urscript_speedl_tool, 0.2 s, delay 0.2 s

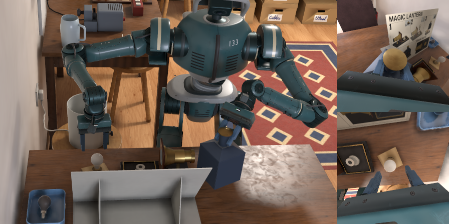R -169 1179 1493, 0 100 -1, -97 0 -25, 66. L 265 1068 1429, -47 57 -68, -83 -1 56, 35. Base. Camera 1314, 4 56 83, 100 -8 0

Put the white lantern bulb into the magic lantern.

speedl(in_tool([-0.008, -0.024, 0.131, 0.00, 0.00, 0.00]), a=5) # right
rq_move(103) # right
speedl(in_tool([0.000, 0.000, 0.000, 0.00, 0.00, 0.00]), a=5) # left
rq_move(255) # left
set_base([0.000, 0.000, 0.00])
